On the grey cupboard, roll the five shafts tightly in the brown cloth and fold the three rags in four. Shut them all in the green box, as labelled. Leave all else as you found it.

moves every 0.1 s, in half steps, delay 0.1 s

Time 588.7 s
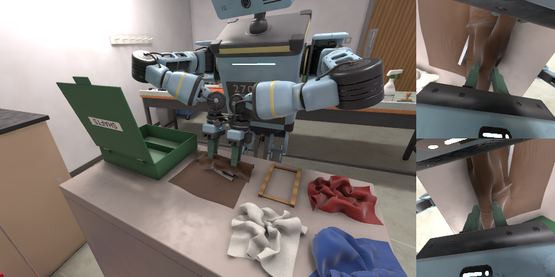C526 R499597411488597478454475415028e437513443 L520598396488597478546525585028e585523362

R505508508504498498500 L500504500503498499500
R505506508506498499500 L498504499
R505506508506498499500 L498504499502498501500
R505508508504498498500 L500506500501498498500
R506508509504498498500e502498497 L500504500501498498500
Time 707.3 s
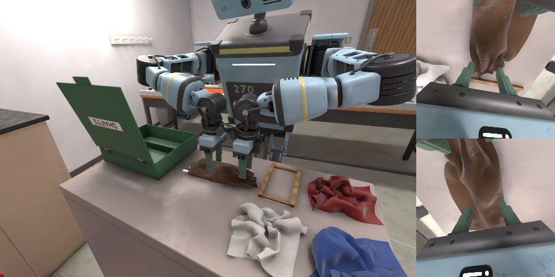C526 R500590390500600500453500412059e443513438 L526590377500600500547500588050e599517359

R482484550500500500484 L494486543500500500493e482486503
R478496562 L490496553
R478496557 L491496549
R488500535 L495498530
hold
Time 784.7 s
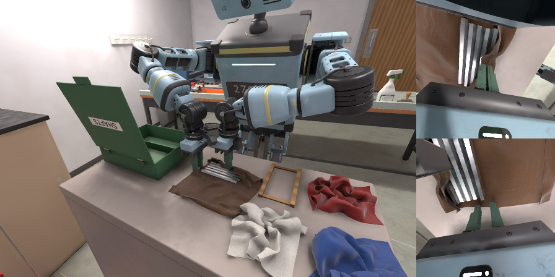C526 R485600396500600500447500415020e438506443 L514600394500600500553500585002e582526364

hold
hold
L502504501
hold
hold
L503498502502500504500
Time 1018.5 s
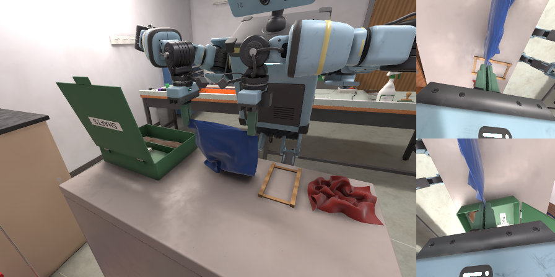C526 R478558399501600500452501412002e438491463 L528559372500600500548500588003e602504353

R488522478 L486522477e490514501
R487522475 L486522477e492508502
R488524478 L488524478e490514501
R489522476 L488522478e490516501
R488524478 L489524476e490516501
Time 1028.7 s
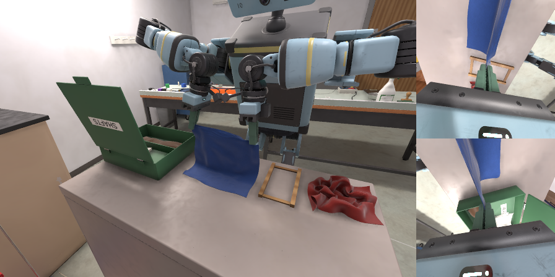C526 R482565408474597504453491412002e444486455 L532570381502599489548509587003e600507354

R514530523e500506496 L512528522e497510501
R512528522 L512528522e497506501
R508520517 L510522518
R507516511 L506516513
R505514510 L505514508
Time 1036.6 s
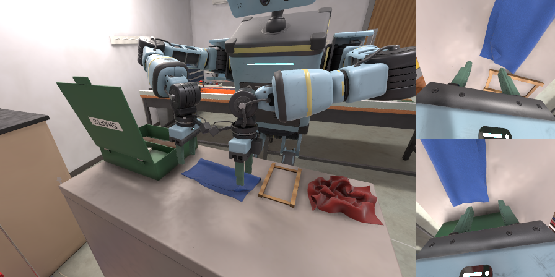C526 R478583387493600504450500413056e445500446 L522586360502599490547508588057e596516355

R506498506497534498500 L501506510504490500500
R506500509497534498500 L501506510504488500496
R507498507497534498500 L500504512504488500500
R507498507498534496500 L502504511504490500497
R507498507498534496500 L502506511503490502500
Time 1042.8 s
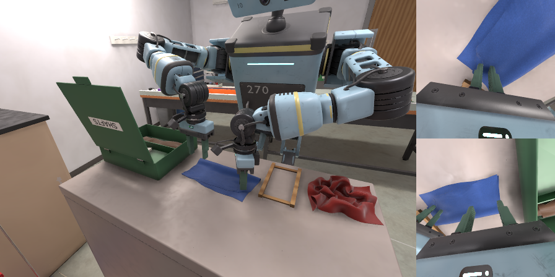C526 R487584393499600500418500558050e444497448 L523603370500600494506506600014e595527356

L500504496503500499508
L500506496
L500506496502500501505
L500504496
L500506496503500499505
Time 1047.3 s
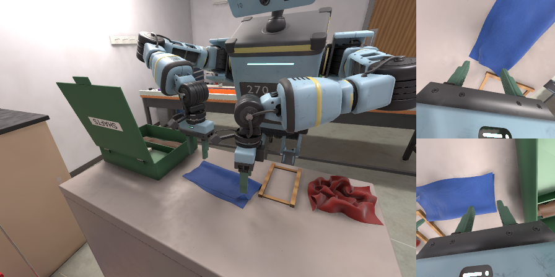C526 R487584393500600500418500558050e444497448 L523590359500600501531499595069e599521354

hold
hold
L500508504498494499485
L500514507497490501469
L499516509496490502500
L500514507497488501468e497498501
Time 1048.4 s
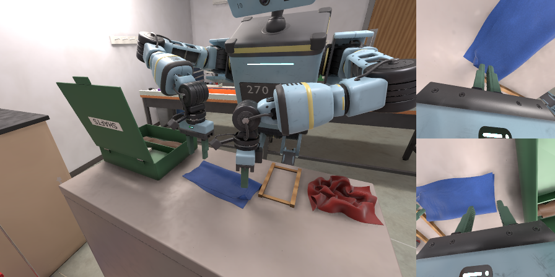C526 R487584393500600500418500558050e444497448 L523595362500600496517504598007e597523354

L498524499
L499516497
hold
hold
hold
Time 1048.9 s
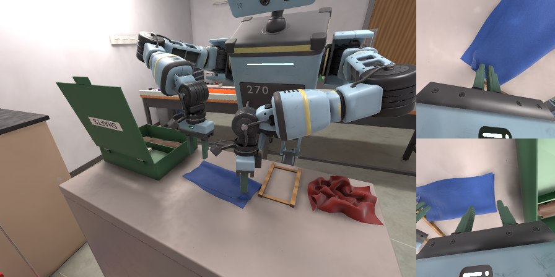C526 R487584393500600500418500558050e444497448 L523599362500600495515505599007e597525355

L500502500
L500508500
L500510500
L500510500
L500510500
L499512502
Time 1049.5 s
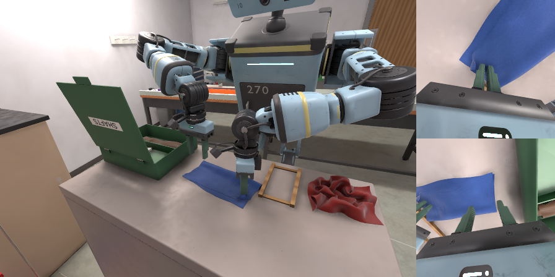C526 R487584393500600500418500558050e444497448 L523602362500600495515505599007e596526355

L500508500
L500504500
L500500500500500500497
hold
hold
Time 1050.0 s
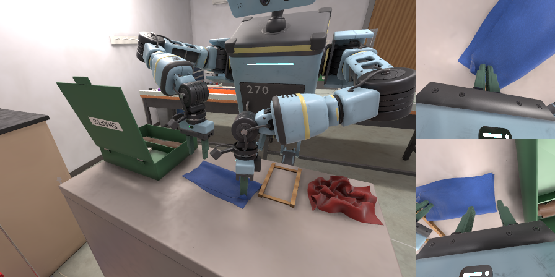C526 R487584393500600500418500558050e444497448 L523602362500600495515505599000e596527355

L500500500500500500508
hold
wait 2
L500502500
L501504498502498501500
hold
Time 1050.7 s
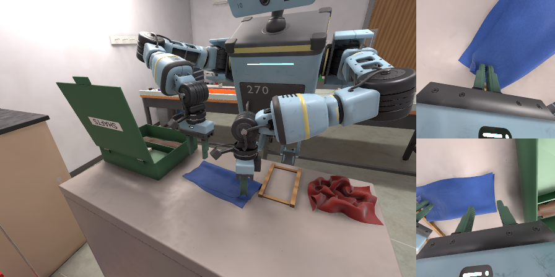C526 R487584393500600500418500558050e444497448 L523603362500600495515505599006e596527355

hold
L499504497500500500506
L499506494
L499506494500500500511
L499504494
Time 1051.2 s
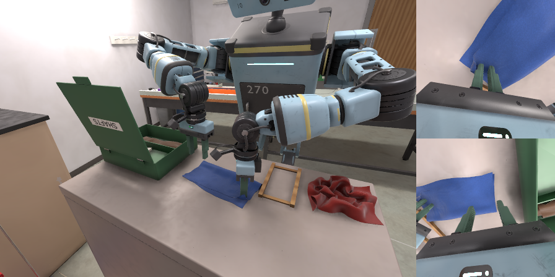C526 R487584393499600500418500558050e444497448 L523603361499600495514505599017e596527355

L499504494500500500507
L500504493
L500506493500500500505
L500504493
L500504493500500500505
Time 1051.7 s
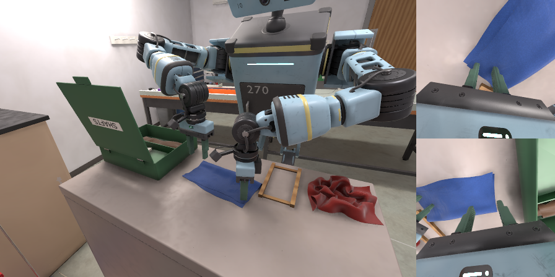C526 R487584393499600500418500558050e444497448 L522602360499600496514505599029e596527355

L500506493
L499506494502500501506
L500504493
L499504494500500500504
L499504494500500500500
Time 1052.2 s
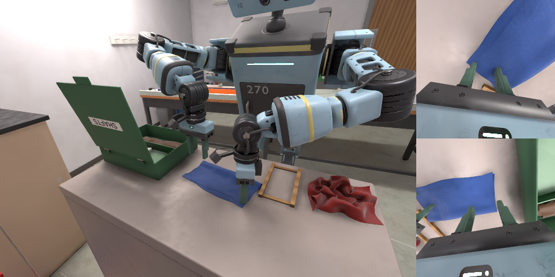C526 R487584393499600500418500558050e444497448 L522603358499600497514503599041e597528355

L500504496500500500503
L500504493500500500500
L499504494503500499504
L499506494
hold
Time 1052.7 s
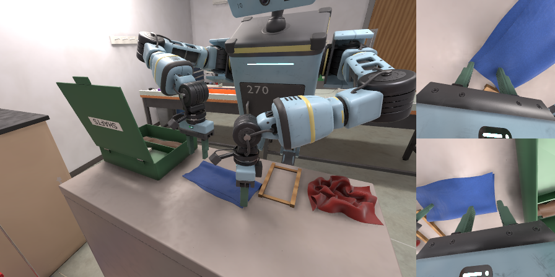C526 R487584393499600500418500558050e444497448 L522603357499600499514502599052e596528355

hold
L501498498
L501490498500500500500
L499486497
L500482500501500498505
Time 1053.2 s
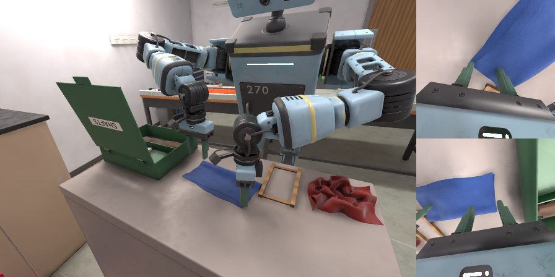C526 R487584393500600500418500558050e444497448 L522601356499600499514501599052e597527355

L507476500501504498500
L511468498500506500505
L515466495502508501500
L515466495500508500504
L517466496500508500500
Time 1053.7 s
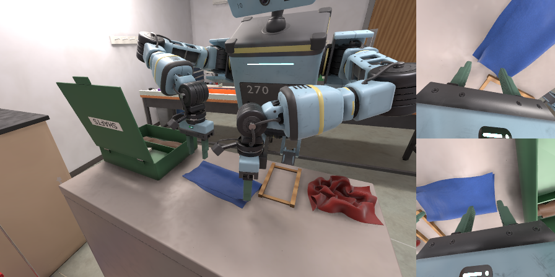C526 R487584393500600500418500558050e444497448 L525594356500600500519500598065e599524354

L514468497500506500500
L508480498500504500500
hold
hold
R501500498500502500500 L524488489501508498500e520484494
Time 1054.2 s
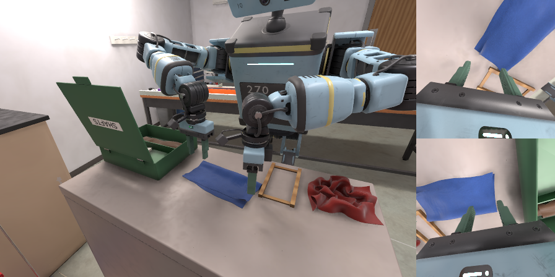C526 R487584393500600500418500558050e444497448 L527588355500600499523501597066e603521353

R504502498 L548474480501514498500
R505500496500504500500 L558466475500516500500
R505502496 L557468477500518500500
R505502496500504500500 L555468476500518500500
R505502496 L554470478501516498500
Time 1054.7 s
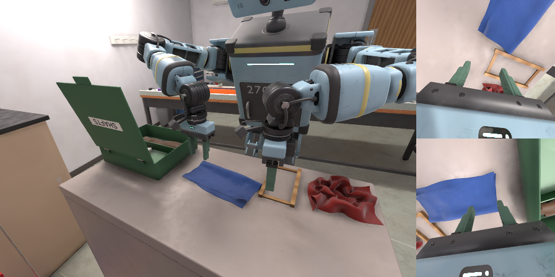C526 R488585392500600500420500560050e445498447 L541580349500600500538500592066e618516350

R503500495500504500500 L554470478501516498500
R505502496 L557470477501516498500e554480501
R513506491 L565482484500510500500e562484503
R520508484 L570496490500504500503
R523510482 L573504494
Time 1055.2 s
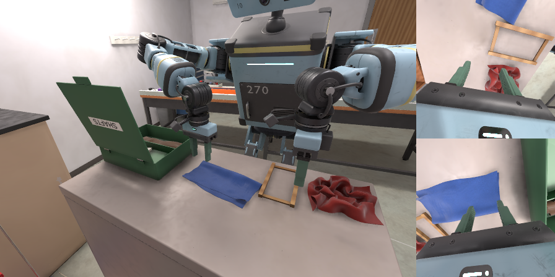C526 R491586390500600500421500562050e447499444 L558574344500600500548500588069e635512351

R523510482 L573504494
R523510482 L573502494
R523510482 L574502492
R523510482 L574502492
R525510483e521504478 L573502494e568496527
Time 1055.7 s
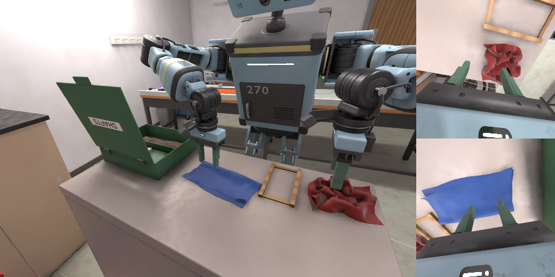C526 R496588385500600500421499562050e451501438 L577575343500600500548500588069e650513354

R523510482e521502478 L573502494e566494530
R522510483 L570502494
R517514487 L552506497
R511514490 L532506499
R507516493 L522508499
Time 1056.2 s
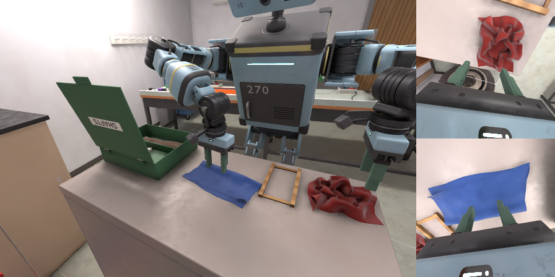C526 R502592381499600500421499562050e456503432 L595576342500600500548500588069e668514363

R506516494 L522510499
R507516493 L523510501
R507516493 L523508501
R507516493 L523508501
R506514494 L521508501
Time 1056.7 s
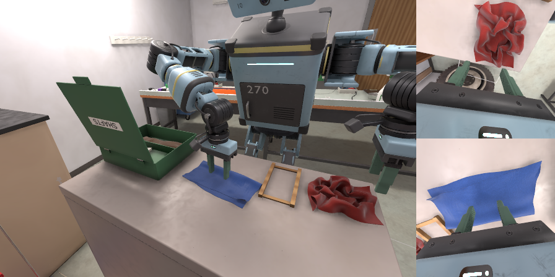C526 R504596379500600500421500562050e458506430 L600578342500600500548500588069e672515365

R504508498 L512504500
hold
L500500500
R500500500
hold
R500504500
R500510500
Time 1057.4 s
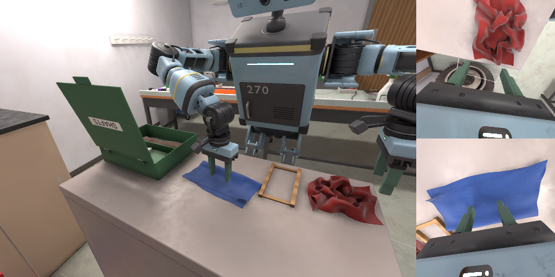C526 R505598379500600500421500562050e459507429 L602579342501600500548500588069e674515367

R500512500
R501510498
R501510498498502499500
R500512500
R499512502
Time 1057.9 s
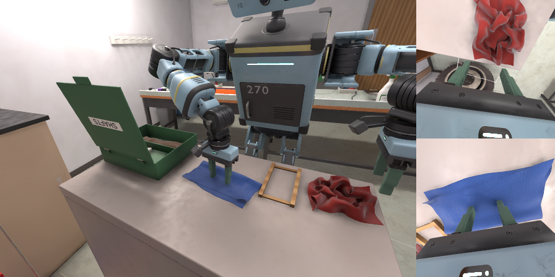C526 R505600378500600499422500563050e459509429 L602579342501600500548500588069e674515367

R500510500
R500506500
R500500500
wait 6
R500502500
R500504500
R500506500
hold
hold
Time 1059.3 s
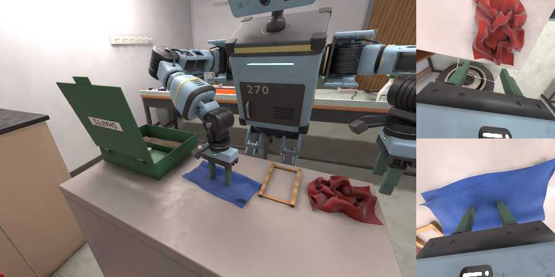C526 R505602378500600499422500563050e459510429 L602579342500600500548500588069e674515367

R500508500501500498493
hold
hold
R500506500
R500506500500498500497
hold
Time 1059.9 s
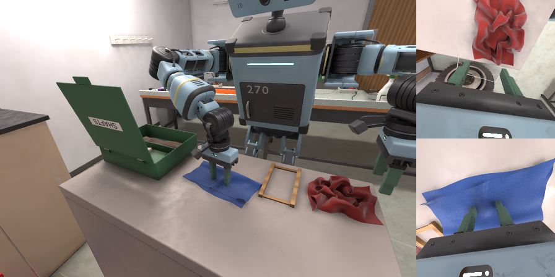C526 R505602378500600500422500563041e459511428 L602579342501600500548500588069e674515367

R500508500500500500494
hold
R499506502500500500496
hold
R500508500500500500494
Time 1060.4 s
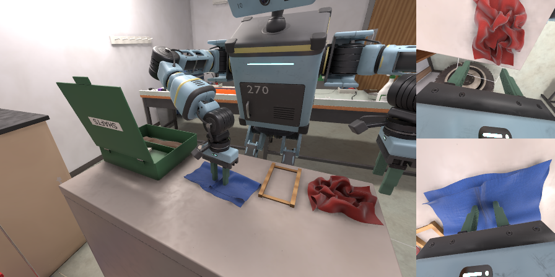C526 R505602378500600500422500562032e459511428 L602579342501600500548500588069e674515367

hold
R500506500501500498496
hold
R499508502500500500494
hold
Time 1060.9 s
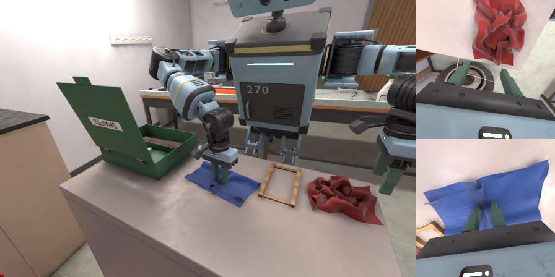C526 R505602378501600500422500562024e459511429 L602579342501600500548500588069e674515367

R500508500500500500496
hold
R502506501500500500494
hold
R500508500500500500497
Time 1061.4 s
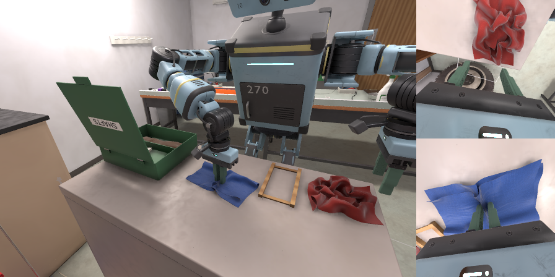C526 R505602378500600500422500563011e459511428 L602579342501600500548500588069e674515367

hold
R499506502501500498497
hold
R499508502
hold
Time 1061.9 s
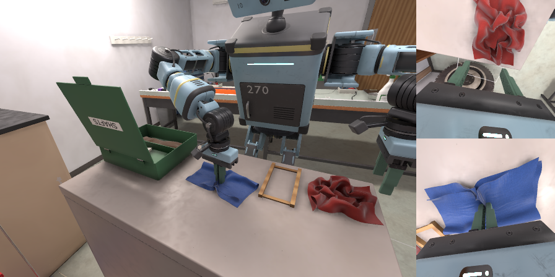C526 R505602378501600500422501563004e459511429 L602579342500600500548500588069e674515367

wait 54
R499496502
R499486502
R498478499499498502495
R499476502
R499468502
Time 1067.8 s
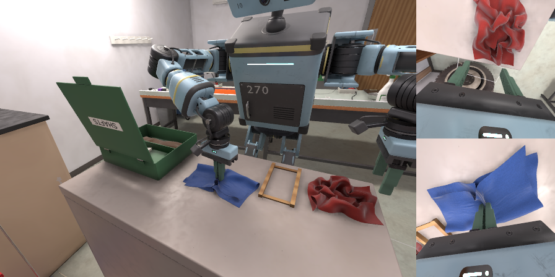C526 R505598379500600499421500562002e458508430 L602579342501600500548500588069e674515367

R497462501
R496458500
R496458502
R497458501502500501500e496470510
R497458501e500468507
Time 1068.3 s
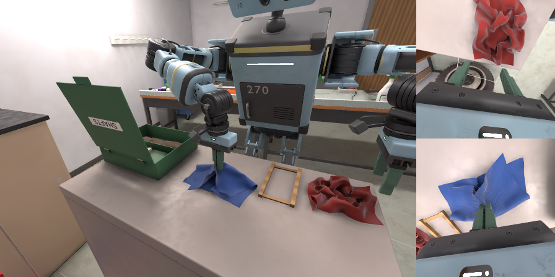C526 R504587379500600500421500562002e457502432 L602579342501600500548500588069e674515367

R497458501
R496458502
R491456504501498498500
R484454507501496498500
R482452505500494500500
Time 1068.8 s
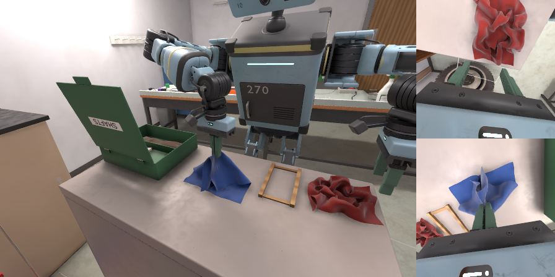C526 R502576380500600500421500561002e456497435 L602579342500600500548500588069e674515367

R483452508500494500500
R483450508500494500500e492472521
R483454508500494500500
R477464509500494500500
R471476512500494500500
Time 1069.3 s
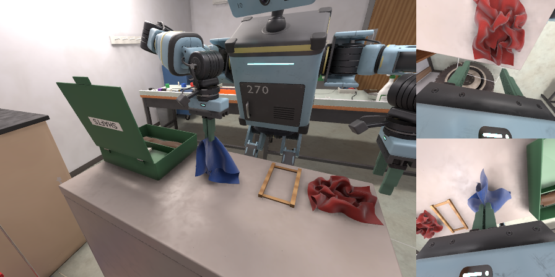C526 R497562382500600500417500556002e451489442 L602579342500600500548500588069e674515367

R469482516502492501500
R469482516502492501500
R470482514500494500500
R470482514500494500500
R470482514500492500500
